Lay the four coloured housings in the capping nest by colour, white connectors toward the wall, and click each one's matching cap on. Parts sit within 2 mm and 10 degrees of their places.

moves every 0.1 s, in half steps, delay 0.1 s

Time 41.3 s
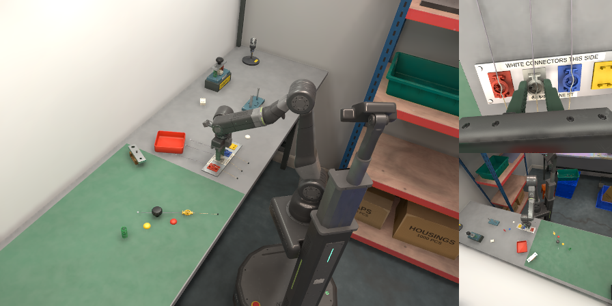C541 R515802586500600500546500589026e584690553

R503510501
hold
hold
hold
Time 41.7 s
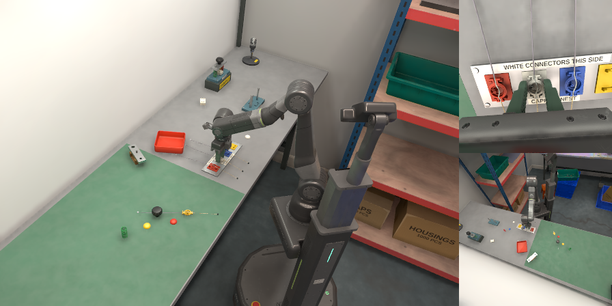C541 R515804586500600500546500589026e582690553

R502500499500500500514
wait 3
R503500501
hold
hold
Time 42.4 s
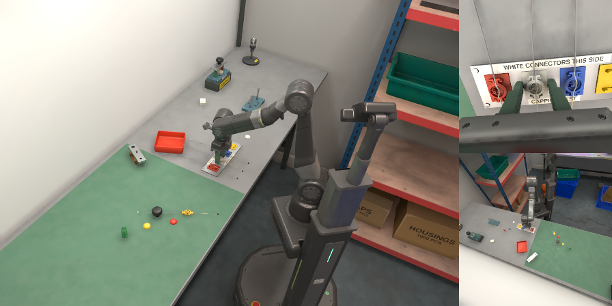C541 R515805586500600500546500589040e582690553

hold
R502476499
R501450497
R496428484500498500500
R489420468500496500500
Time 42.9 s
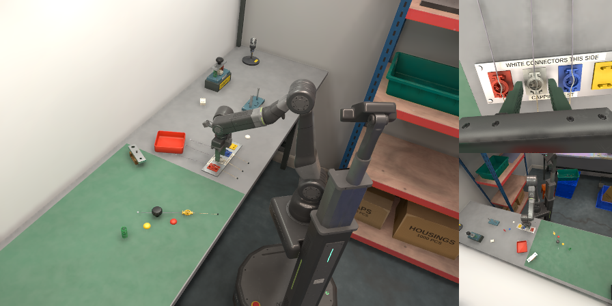C541 R515800586500600500546500589040e585689552

R479430442500490500500
R473450420500484500500
R465472406500482500500
R464484402498482501500
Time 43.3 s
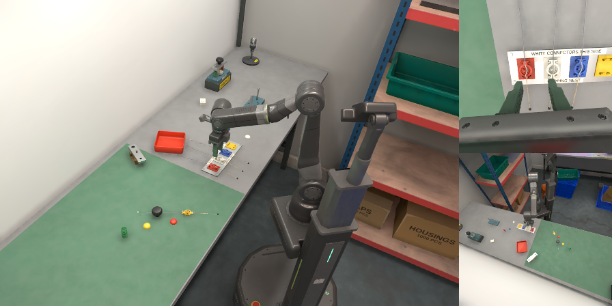C541 R511786574500600501539500592040e591688548

R464494402498482501500
R464498402500480500500
R466500402500480500500
R465498400498482501500
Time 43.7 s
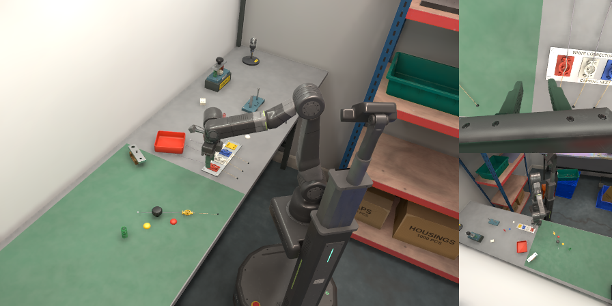C541 R503784553500600501526499596040e588688543

R464498402498482501500
R464500402498480501500
R464504402498480501500
R464508402498482501500
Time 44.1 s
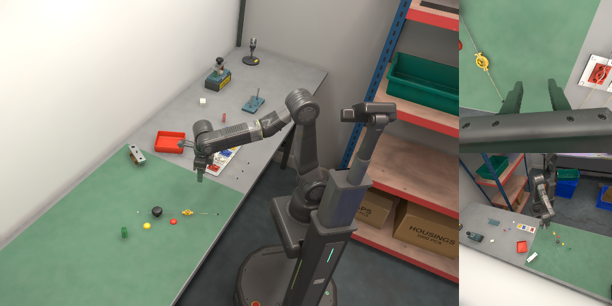C541 R494784529500600501510499599040e579692534

R465520406498482501500
R468534414500482500500
R476548432500488500500
R484556455498494501500
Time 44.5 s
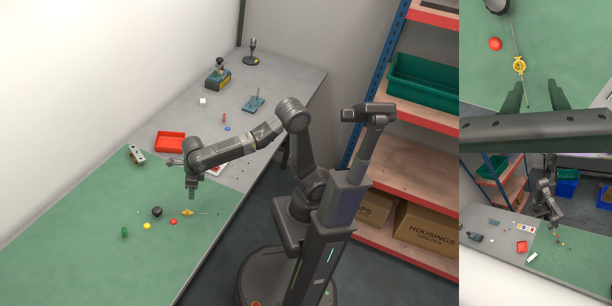C541 R487789509500600501497499600040e570697525

R492550480
R498538494
R500520500
hold
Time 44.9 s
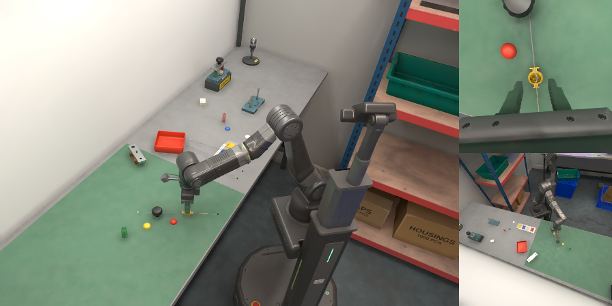C541 R485799505500600500496500600040e566699523

R503500501
hold
R503502503
R501516504
R501530502
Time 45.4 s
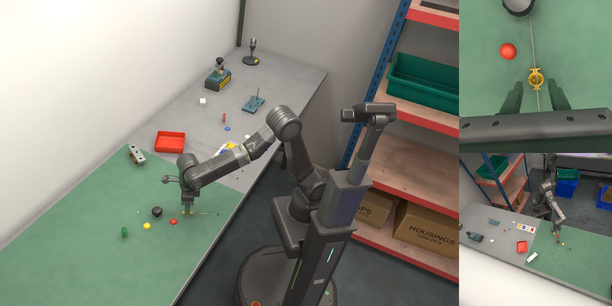C541 R485800505500600500496500600040e566700523

R501534502
R503524501
R503512503
hold
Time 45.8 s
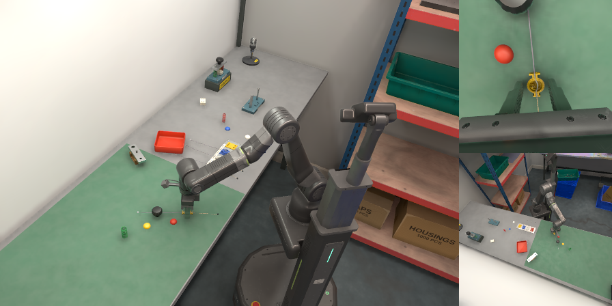C541 R485806505500600500496500600040e564701522

R501500502
R501500502500500500460
hold
hold
R503498501
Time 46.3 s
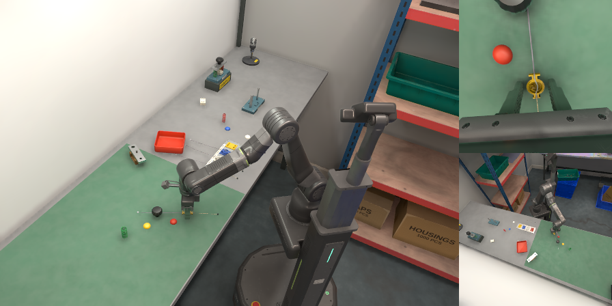C541 R485807505500600500496500600038e563701522

hold
hold
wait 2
R505490513500508500500
R510482526500516500500
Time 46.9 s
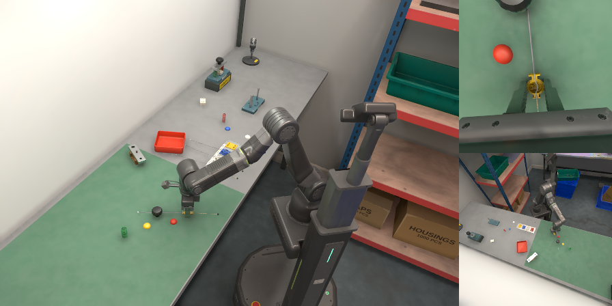C541 R485807505500600500496500600026e564701522

R518478540500526500500
R521480548500534500500
R524476557500538500500
R526462561500538500500
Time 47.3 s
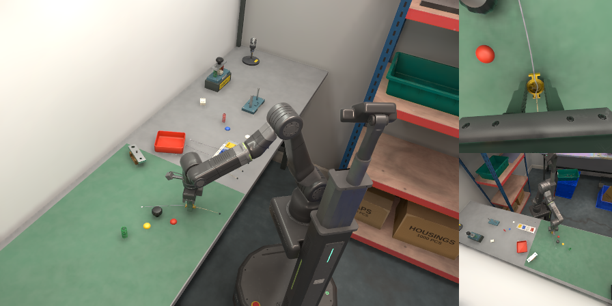C541 R489803513500600500518500598026e569697527

R527440563500534500500
R527422563500528500500
R527412563500522500500
R527408563502516499500
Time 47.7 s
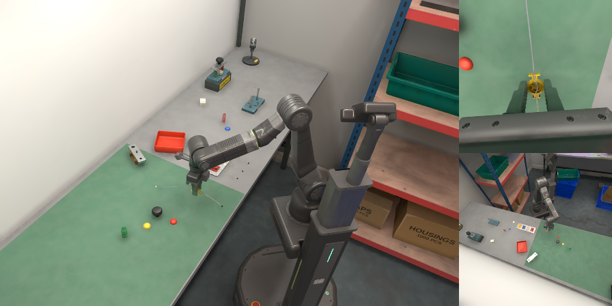C541 R493791525500600500538500592026e577693533

R527410564502510499500
R529416568
R535432579
R539450590
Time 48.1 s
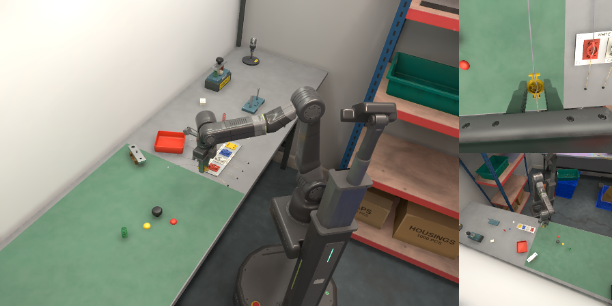C541 R500771541499600500546500589026e591688541

R541468600
R543480604
R545490603
R545494603
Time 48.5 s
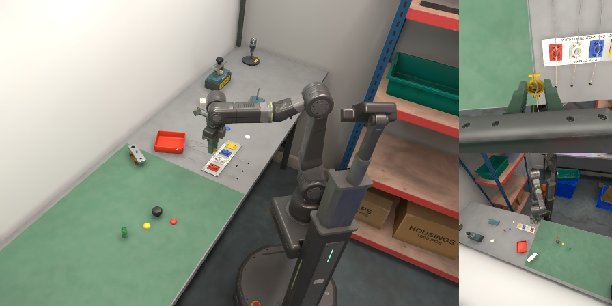C541 R507765559500600500546500589026e597686544

R545496605
R543498605
R545500605
R545502603
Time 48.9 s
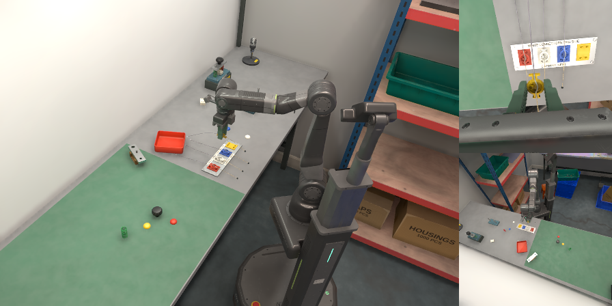C541 R516764581500600500546500589026e601686548

R545508603
R542516602
R537542589
R529568568
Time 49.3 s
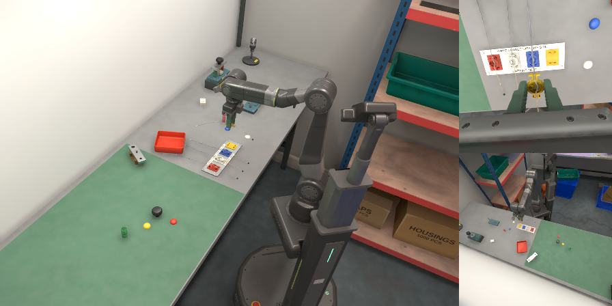C541 R526766605499600500546500589026e599686553

R515592539
R505604513
R502600499
R501586497
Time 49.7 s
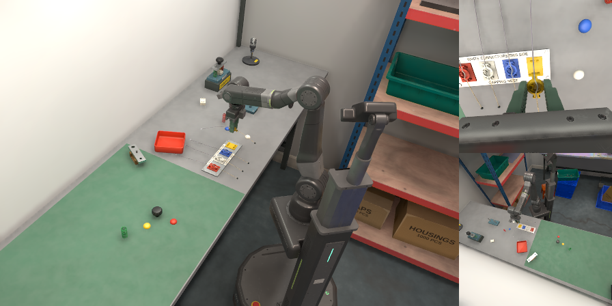C541 R529783613500600500546500589026e594688557

R502566499
R502546499
R502524499
hold
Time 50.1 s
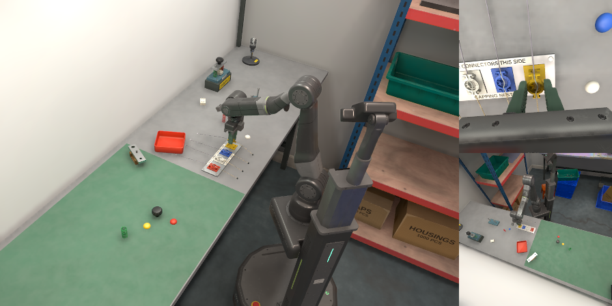C541 R529798613500600500546500589026e588690561

hold
hold
R502508499
R502520499
